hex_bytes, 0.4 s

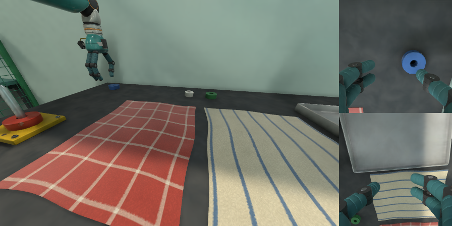R 378 -47 154, 0 100 -1, -26 0 -96, 46, tips 0 -33 145, 12 31 147, -12 31 147. L -285 91 519, 0 100 -1, 24 1 97, 62, tips 0 41 145, 12 -39 147, -12 -39 147. Base. Head 14 29. Camera 162, 0 48 88, 100 0 0

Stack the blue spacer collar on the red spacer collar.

800800800800800800A058008008008008008008008008008249F091F8008008007FF800800800800800800800800800800800800800800
